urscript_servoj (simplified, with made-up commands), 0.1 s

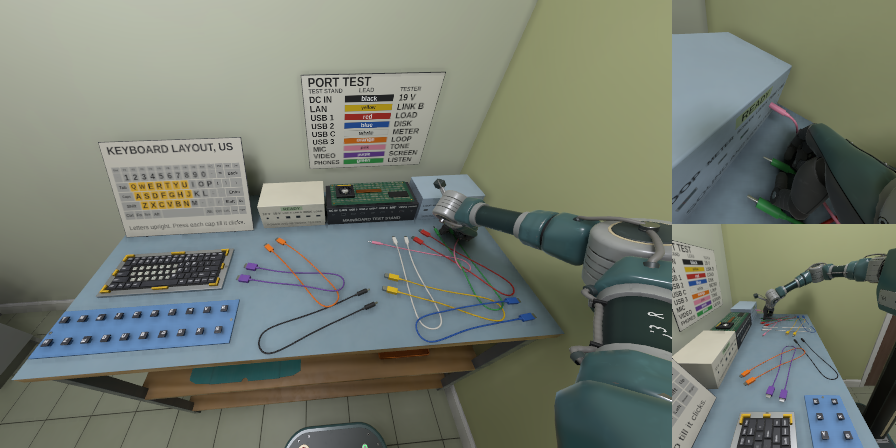R joints 85 53 -112 74 -128 69 -50, 631 -441 -4, 26 2 -97, 7 -100 -1, 10, tips 17 29 106, 17 65 108, 6 44 74, -10 40 66, -22 39 59. Torso joints 666. Base. Head -4 45. Camera 135 -11 570, 70 -5 -71, -7 -100 0
servoj([1.4890, 0.9193, -1.9591, 1.2951, -2.2400, 1.2047, -0.8737])
rq_move(228)
set_thumb([0.017, 0.029, 0.106])
set_index([0.017, 0.065, 0.108])
set_middle([0.006, 0.044, 0.074])
set_ring([-0.010, 0.040, 0.066])
set_little([-0.022, 0.039, 0.059])
set_torso([0.666])
set_base([0.000, 0.000, 0.0000])
set_head([-0.0705, 0.7861])

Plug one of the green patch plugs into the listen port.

servoj([1.4883, 0.9186, -1.9592, 1.2941, -2.2400, 1.2040, -0.8732])
rq_move(245)
set_thumb([0.017, 0.033, 0.106])
set_index([0.018, 0.060, 0.108])
set_middle([0.006, 0.044, 0.075])
set_ring([-0.010, 0.041, 0.066])
set_little([-0.021, 0.039, 0.059])
